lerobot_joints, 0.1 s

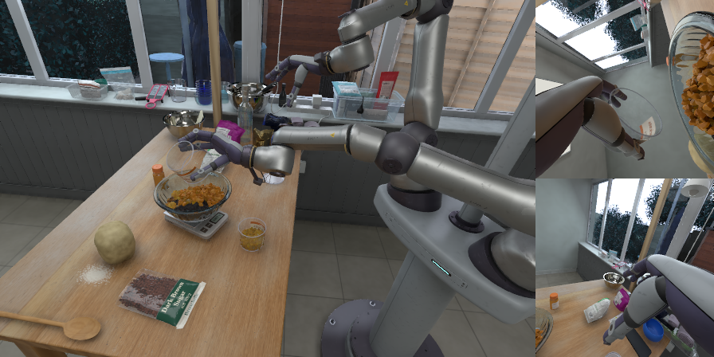R joints -1 -10 121 89 -62 -56, 376 -459 385, 47 -28 -84, 14 -91 38, 106, tips 16 -12 136, 28 115 137, 5 116 138, -18 116 134. L joints -48 88 35 37 -28 -114, 685 -355 237, 98 2 -22, -10 94 -34, 94, tips 16 5 138, 28 -110 138, 6 -102 138, -16 -100 134. Camera 755 356 651, -33 -76 -56, -93 37 5
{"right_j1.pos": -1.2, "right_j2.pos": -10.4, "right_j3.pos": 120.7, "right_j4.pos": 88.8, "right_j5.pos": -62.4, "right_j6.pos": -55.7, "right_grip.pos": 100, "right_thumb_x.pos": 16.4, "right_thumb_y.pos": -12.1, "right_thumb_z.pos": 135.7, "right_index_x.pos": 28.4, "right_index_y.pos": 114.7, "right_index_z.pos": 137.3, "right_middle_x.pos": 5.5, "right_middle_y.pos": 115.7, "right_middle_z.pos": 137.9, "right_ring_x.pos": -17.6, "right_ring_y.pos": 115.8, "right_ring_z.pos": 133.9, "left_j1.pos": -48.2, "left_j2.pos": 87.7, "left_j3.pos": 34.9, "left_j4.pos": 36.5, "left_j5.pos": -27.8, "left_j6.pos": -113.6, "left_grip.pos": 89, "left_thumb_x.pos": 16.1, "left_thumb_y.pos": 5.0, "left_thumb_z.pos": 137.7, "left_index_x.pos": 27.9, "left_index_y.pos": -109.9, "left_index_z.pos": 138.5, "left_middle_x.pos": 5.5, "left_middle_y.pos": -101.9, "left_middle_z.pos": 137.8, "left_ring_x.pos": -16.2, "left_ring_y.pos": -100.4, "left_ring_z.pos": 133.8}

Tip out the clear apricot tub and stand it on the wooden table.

{"right_j1.pos": -1.2, "right_j2.pos": -10.4, "right_j3.pos": 120.7, "right_j4.pos": 88.8, "right_j5.pos": -62.4, "right_j6.pos": -55.7, "right_grip.pos": 100, "right_thumb_x.pos": 16.4, "right_thumb_y.pos": -12.1, "right_thumb_z.pos": 135.7, "right_index_x.pos": 28.4, "right_index_y.pos": 114.7, "right_index_z.pos": 137.3, "right_middle_x.pos": 5.5, "right_middle_y.pos": 115.7, "right_middle_z.pos": 137.9, "right_ring_x.pos": -17.6, "right_ring_y.pos": 115.8, "right_ring_z.pos": 133.9, "left_j1.pos": -48.2, "left_j2.pos": 87.7, "left_j3.pos": 34.9, "left_j4.pos": 36.5, "left_j5.pos": -27.8, "left_j6.pos": -113.6, "left_grip.pos": 75, "left_thumb_x.pos": 16.6, "left_thumb_y.pos": -11.8, "left_thumb_z.pos": 140.5, "left_index_x.pos": 26.8, "left_index_y.pos": -99.7, "left_index_z.pos": 140.7, "left_middle_x.pos": 5.5, "left_middle_y.pos": -94.1, "left_middle_z.pos": 137.3, "left_ring_x.pos": -16.5, "left_ring_y.pos": -100.9, "left_ring_z.pos": 133.8}
